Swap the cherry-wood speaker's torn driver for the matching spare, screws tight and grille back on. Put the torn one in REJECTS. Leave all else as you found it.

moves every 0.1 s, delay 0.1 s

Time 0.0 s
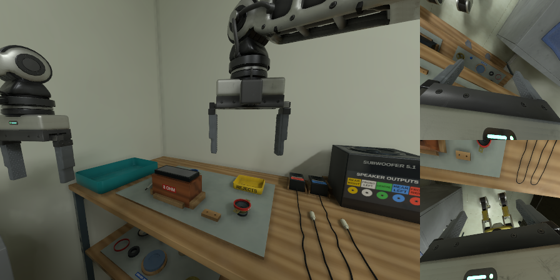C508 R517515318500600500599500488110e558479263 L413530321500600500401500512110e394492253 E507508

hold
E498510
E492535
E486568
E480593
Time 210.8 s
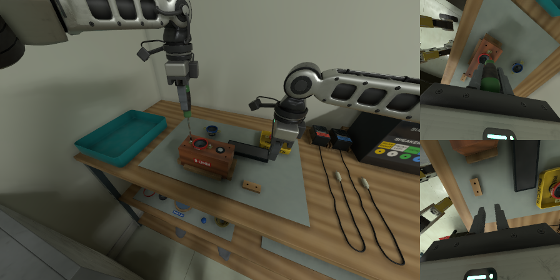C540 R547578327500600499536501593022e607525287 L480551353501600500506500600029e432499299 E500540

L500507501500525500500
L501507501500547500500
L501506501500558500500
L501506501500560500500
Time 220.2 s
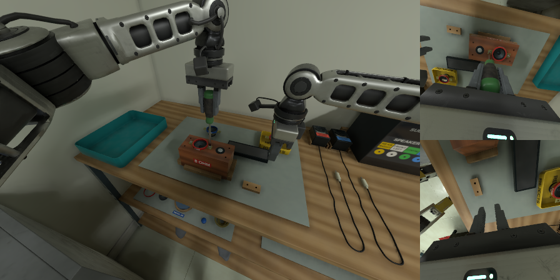C540 R547579327500600500536501593022e607526288 L499552346500600500411500546029e441513306 E500540

L500507500
hold
L500506500
L500501500499499500500
L500496500499494500500
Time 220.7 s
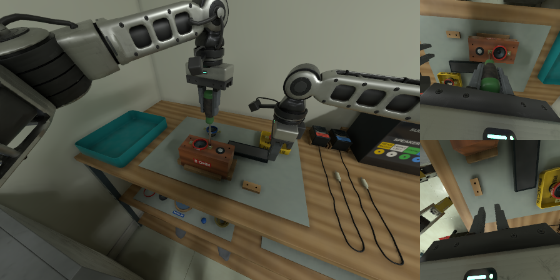C540 R547579327500600500536501593022e607526288 L499552346500600500414500551029e441513306 E500540

L500496499499475500500
L500497499500455500500
L501499500500444500500e500493498
L501500500500441500500
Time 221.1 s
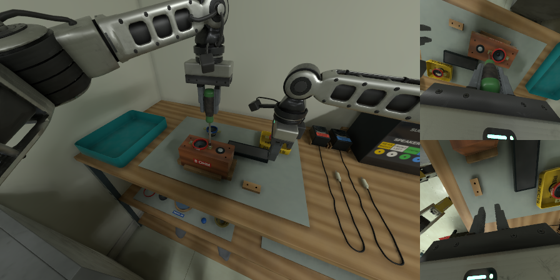C540 R547579327500600499536501593022e607526287 L499551345500600499404500526029e441512306 E500540

L501500500500441500500
L500500500500441500500
L501499500500440500500
L501499500500440500500
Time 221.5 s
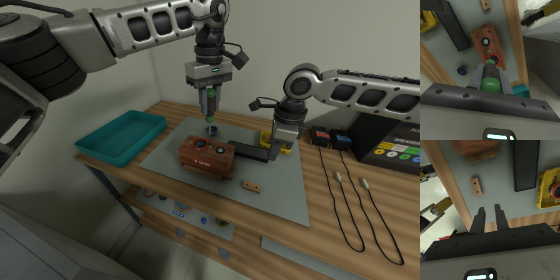C540 R547579327500600499536501593022e607526287 L499551345500600500418500443029e441510305 E500540

L501500501500440500500
L500500501500440499500e500493498
L500500501500440500500
L500500500500441500500
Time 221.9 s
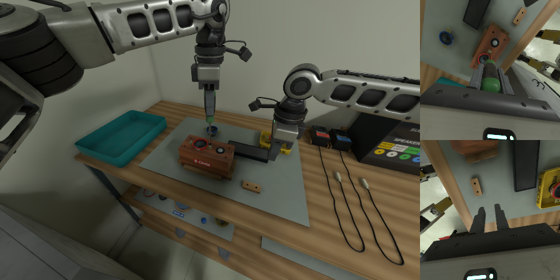C540 R547579327500600499536501593022e607526287 L499551346500600500505500400029e441507304 E500540

L500500500500441500500
L500499501500440500500
L500500501500440500500
L500500500500440500500e501491496
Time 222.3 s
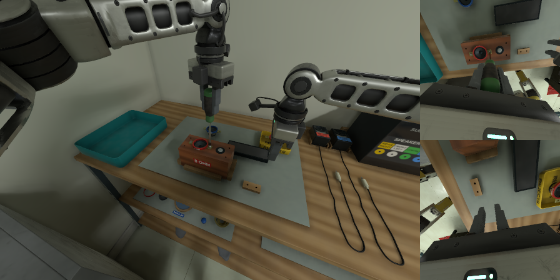C540 R547579327500600499536501593022e607526287 L499551346500600500581500442029e442505303 E500540

L499500500500440500500
L499499500500440499500
L499500500499441499500
L499500501499441500500
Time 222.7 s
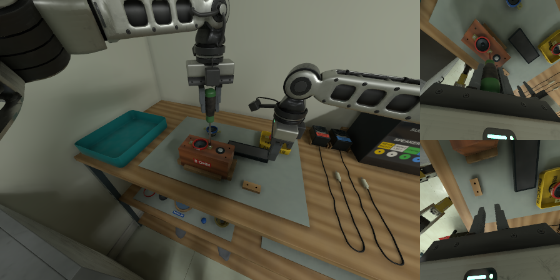C540 R547579327500600499536501593022e607526287 L499551346500600501596500528029e442501302 E500540

L500500500499440500500
L500500499500444500500
L499505499500465500500
L500509500500492500500
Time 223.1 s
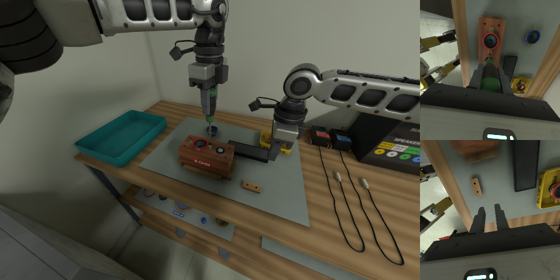C540 R547579327500600499536501593022e607526287 L499551346500600500541500591029e443499300 E500540

L500507501500523500500
L501506501500547500500
L501506501500558500500e499508504
L501506501500561500500e499507503
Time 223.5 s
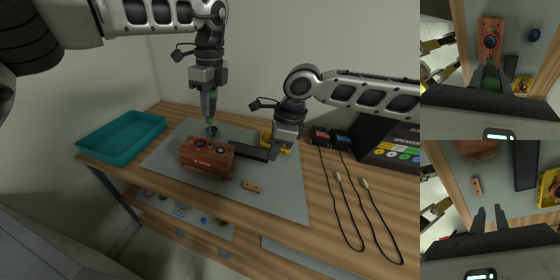C540 R547579327500600500536501593022e607526288 L499552346500600501561500579029e442500301 E500540

L501506500500561500500
L501506500500561500500
L501506500500562500500
L501506500500562500500
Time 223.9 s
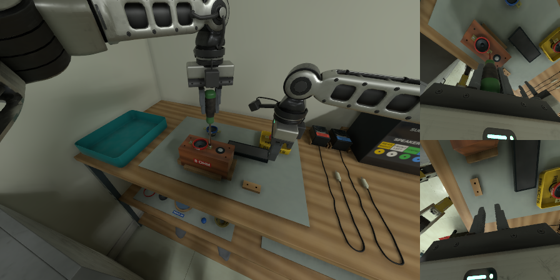C540 R547578327500600499536501593022e607526288 L499552346500600501600500502029e442503302 E500540

L500506500499561500500
L500506500499561500500
L500506500499561500500
L500507499500561500500
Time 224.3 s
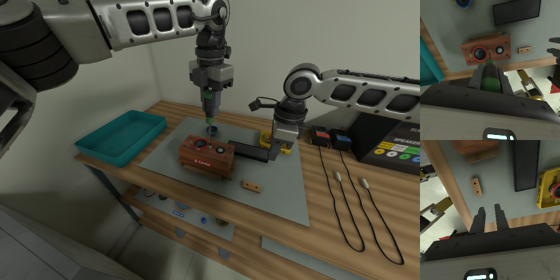C540 R547578327500600500536501593022e607526288 L499552346500600501563500422029e442506304 E500540

L500507499499561500500
L499507500499561500500
L499507500499561500500
L499507500499561500500e497505501
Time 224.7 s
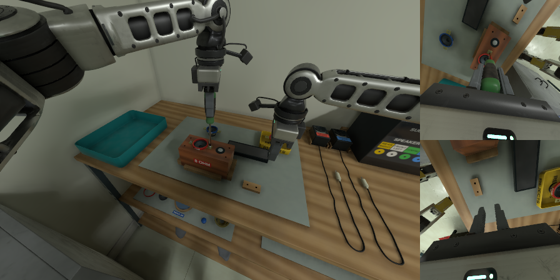C540 R547578327500600500536501593022e607526288 L499552346500600501479501402029e441509305 E500540

L499507500499561500500
L499507500499561500500
L499507500499561500500
L499507500499561500500
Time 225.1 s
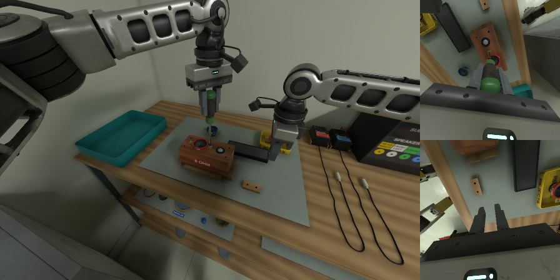C540 R547579327500600500536501593022e607526288 L499552345500600501416500446029e441510305 E500540

L499507501499561500500
L499507501499557500500
L500507500499536500500
L500507500499514500500
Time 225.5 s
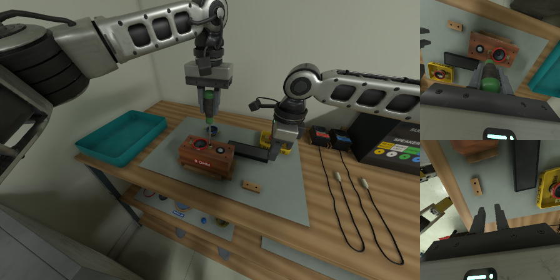C540 R547579327500600500536501593022e607526288 L499552346500600500408500540029e440512306 E500540

hold
hold
L500501500499499500500
L500496500499494500500
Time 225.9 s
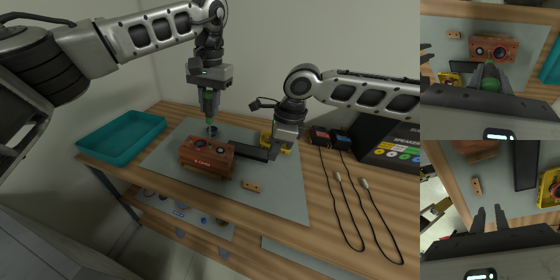C540 R547579327500600500536501593022e607526288 L499552346500600500414500550029e440513306 E500540

L500495500499475500500
L501497499500455500500
L501500499500445500500
L500500500500442500500
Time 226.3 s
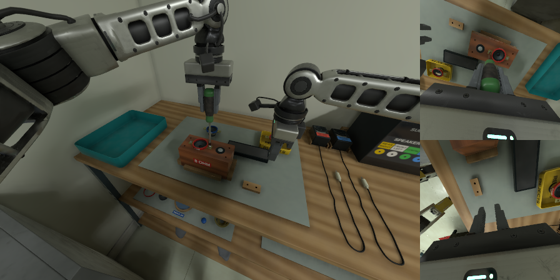C540 R547578327500600499536501593022e607526287 L499551345500600500401500516029e441512306 E500540

L500500500499441500500e500493498
L501500500499440500500
L501499500500440500500
L501499501500440500500
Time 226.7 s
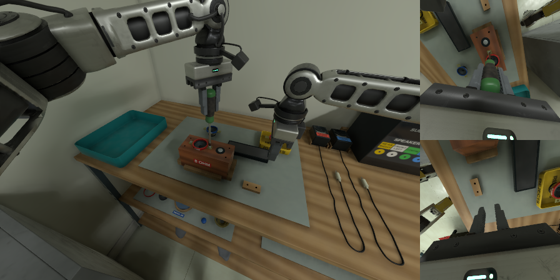C540 R547579327500600499536501593022e607526287 L499551345500600499425500434029e441509305 E500540

L500500501500440500500
L500500501500440500500
L500500500500441500500
L501500500500441500500
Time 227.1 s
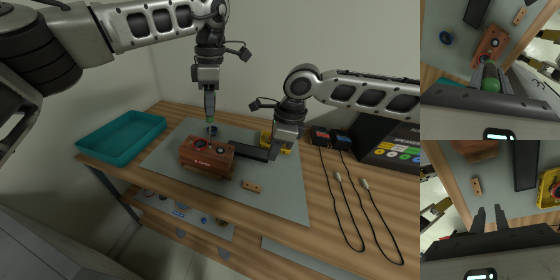C540 R547579327500600499536501593022e607526287 L499551346500600500505500400029e441507304 E500540

L500500501500440500500e502492497
L500499501500440500500
L499499501500440500500
L499500500500440500500
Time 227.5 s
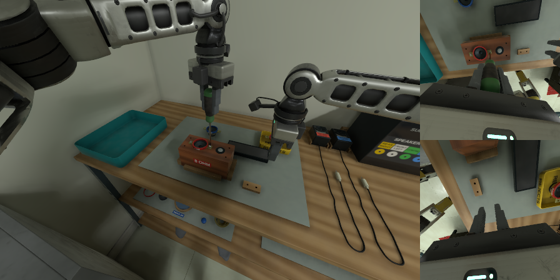C540 R547579327500600499536501593022e607526287 L499551346500600500581500442029e442504303 E500540

L500500500500440500500
L500500500499441500500
L499500500499441500500
L499500500500440500500e502489495
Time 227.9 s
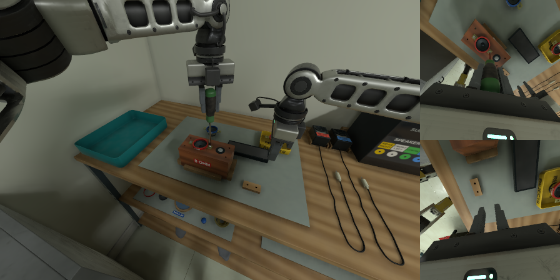C540 R547578327500600499536501593022e607526287 L499551346500600500596500527029e442502302 E500540

L499500500500440500500
L500500500500444500500
L500505500500465500500
L500509500500492500500
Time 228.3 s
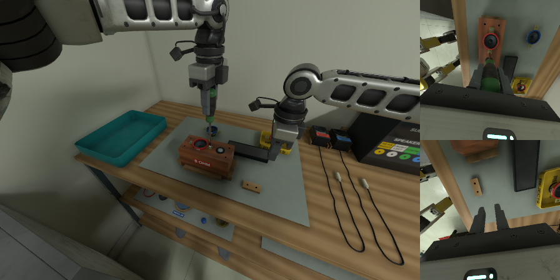C540 R547579327500600499536501593022e607526287 L499551346500600500541500591029e443498300 E500540

L500507500500523500500
L500507501500547500500
L500507501500558500500
L500506501500561500500
